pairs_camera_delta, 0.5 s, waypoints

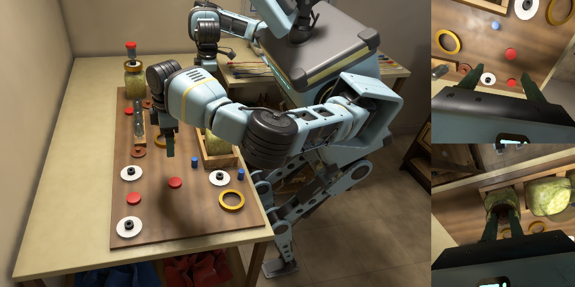R -35 -207 1151, -6 77 63, 20 63 -75, 24. L -134 -3 888, -5 77 63, 23 63 -75, 81. Base. Camera 735, 5 -77 -64

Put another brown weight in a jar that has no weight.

R: position x=-19 y=-40 z=-24 rotation rx=-0.2 ry=+2.7 rz=+2.3 grip=+3 | L: position x=+0 y=+0 z=+0 | base forward=+0 left=+0 turn_left=+0.0
